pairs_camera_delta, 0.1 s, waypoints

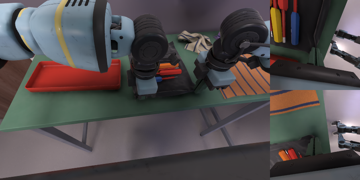R 222 -4 425, 0 56 83, 13 82 -56, 3. L 23 17 410, -1 56 83, 13 83 -55, 2. Base. Head -7 56. Camera 381, 0 -56 -83

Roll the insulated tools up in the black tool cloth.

R: position x=-4 y=-36 z=-4 rotation rx=-0.3 ry=+0.1 rz=-0.1 grip=+3 | L: position x=-4 y=-37 z=-5 rotation rx=-0.2 ry=+0.0 rz=+0.0 grip=-2 | base forward=+0 left=+0 turn_left=+0.0 | head pan=+0.4 tilt=-0.2
